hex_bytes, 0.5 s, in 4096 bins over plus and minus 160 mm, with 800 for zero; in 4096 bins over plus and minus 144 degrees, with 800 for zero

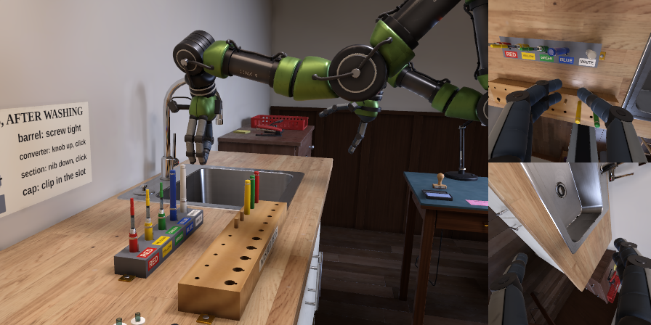R 304 164 1342, -56 70 44, -54 -72 44, 126, tips 0 -75 146, 12 74 147, -12 74 147. L -96 185 958, -4 98 -17, 26 18 95, 22, tips 0 20 146, 12 -20 146, -12 -19 146. Base. Camera 365, 0 20 98, 100 -2 0

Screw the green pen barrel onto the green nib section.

7FA7FF7FF8008008000008008008008008008008008008003CCA168DA80C78E5A8D19800800800800800800800800800800800800
